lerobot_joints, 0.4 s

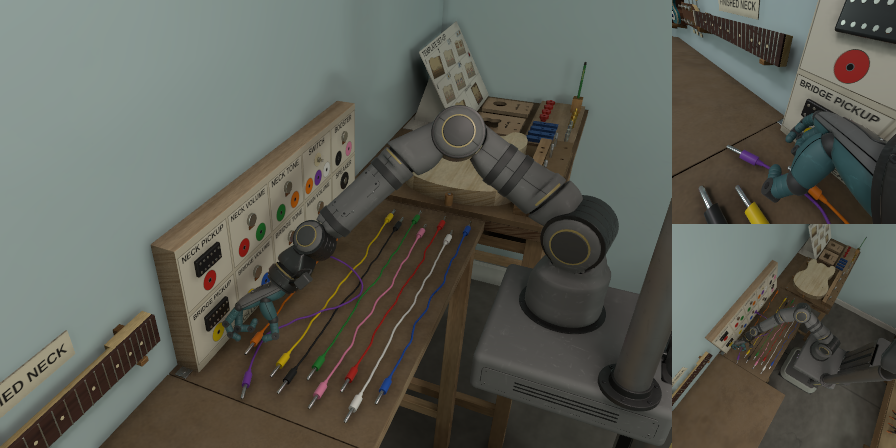R joints 11 54 39 90 25 9 -29, 549 285 54, -17 49 -86, 93 37 2, 24, tips 14 14 90, 13 65 92, 5 37 62. Torso joints 588. Base. Camera 65 917 797, 37 -76 -53, -90 -43 -2
{"j1.pos": 10.5, "j2.pos": 54.0, "j3.pos": 39.5, "j4.pos": 90.4, "j5.pos": 24.9, "j6.pos": 8.8, "j7.pos": -29.4, "grip.pos": 29, "thumb_x.pos": 13.7, "thumb_y.pos": 14.4, "thumb_z.pos": 90.3, "index_x.pos": 13.5, "index_y.pos": 64.7, "index_z.pos": 91.6, "middle_x.pos": 5.1, "middle_y.pos": 36.7, "middle_z.pos": 62.3, "t1.pos": 587.8, "forward.pos": 0.0, "left.pos": 0.0, "turn_left.pos": 0.0}

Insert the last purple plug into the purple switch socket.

{"j1.pos": 8.0, "j2.pos": 56.6, "j3.pos": 38.1, "j4.pos": 88.4, "j5.pos": 26.1, "j6.pos": 7.3, "j7.pos": -27.4, "grip.pos": 29, "thumb_x.pos": 13.6, "thumb_y.pos": 14.4, "thumb_z.pos": 90.2, "index_x.pos": 13.5, "index_y.pos": 64.0, "index_z.pos": 91.6, "middle_x.pos": 5.1, "middle_y.pos": 36.6, "middle_z.pos": 62.2, "t1.pos": 587.8, "forward.pos": 0.0, "left.pos": 0.0, "turn_left.pos": 0.0}
